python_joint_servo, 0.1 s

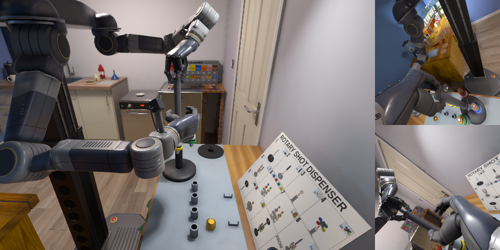R joints 81 37 -76 84 125 -76 5, 440 -177 356, -28 96 2, 96 28 -1, 44, tips 15 17 124, 24 77 126, 6 76 125, -10 40 66, -21 39 59. L joints 7 89 -69 64 118 -105 -79, 422 -35 431, 0 0 -100, 82 57 0, 22, tips 16 -27 125, 24 -64 126, 6 -64 125, -10 -42 56, -22 -42 51. Torso joints 790. Base. Camera 485 -734 565, -3 91 -42, 100 4 0
right.servo_j([1.409, 0.639, -1.319, 1.463, 2.177, -1.319, 0.079])
right.gripper.move(0.044)
right.move_thumb(0.015, 0.017, 0.124)
right.move_index(0.024, 0.077, 0.126)
right.move_middle(0.006, 0.076, 0.125)
right.move_ring(-0.010, 0.040, 0.066)
right.move_little(-0.021, 0.039, 0.059)
left.servo_j([0.116, 1.559, -1.196, 1.112, 2.062, -1.830, -1.373])
left.gripper.move(0.022)
left.move_thumb(0.016, -0.027, 0.125)
left.move_index(0.024, -0.064, 0.126)
left.move_middle(0.006, -0.064, 0.125)
left.move_ring(-0.010, -0.042, 0.056)
left.move_little(-0.022, -0.042, 0.051)
torso.move(0.790)
base.move(0.000, 0.000, 0.000)

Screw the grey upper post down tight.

right.servo_j([1.411, 0.637, -1.321, 1.464, 2.175, -1.319, 0.079])
right.move_index(0.023, 0.077, 0.126)
right.move_middle(0.006, 0.075, 0.125)
left.servo_j([0.261, 1.527, -1.184, 1.324, 2.000, -1.603, -1.002])
left.gripper.move(0.028)
left.move_thumb(0.016, -0.023, 0.125)
left.move_index(0.024, -0.068, 0.126)
left.move_middle(0.006, -0.069, 0.125)
left.move_ring(-0.010, -0.041, 0.056)
